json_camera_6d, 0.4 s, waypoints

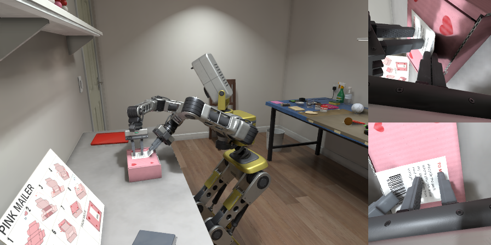R -232 155 1238, 8 100 6, -97 9 -23, 28. L -167 137 1264, -61 72 -33, 62 69 37, 0. Base. Camera 1390, -2 -96 -29
{"right": {"position": [-0.232, 0.155, 1.238], "rotation": [0.231, 0.041, -0.972, -0.970, 0.090, -0.226], "gripper": 0.028}, "left": {"position": [-0.167, 0.137, 1.264], "rotation": [-0.491, -0.019, 0.871, 0.625, 0.689, 0.367], "gripper": 0.000}, "base": [0.000, 0.000, 0.000]}

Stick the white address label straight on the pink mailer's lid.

{"right": {"position": [-0.232, 0.161, 1.240], "rotation": [0.230, 0.043, -0.972, -0.970, 0.096, -0.225], "gripper": 0.028}, "left": {"position": [-0.167, 0.137, 1.264], "rotation": [-0.491, -0.019, 0.871, 0.624, 0.690, 0.367], "gripper": 0.015}, "base": [0.000, 0.000, 0.000]}
